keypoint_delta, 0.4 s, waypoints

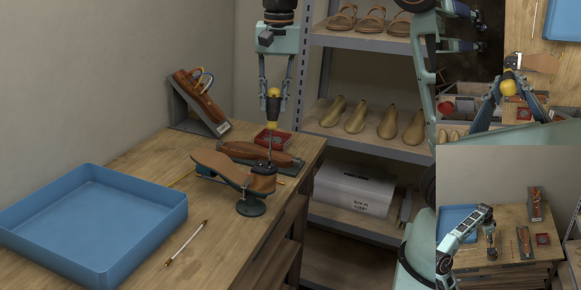R 131 338 892, 0 100 0, -99 0 17, 31. Base. Camera 657, 0 45 89, 100 0 0

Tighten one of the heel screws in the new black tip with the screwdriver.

R500500500478500538520500461
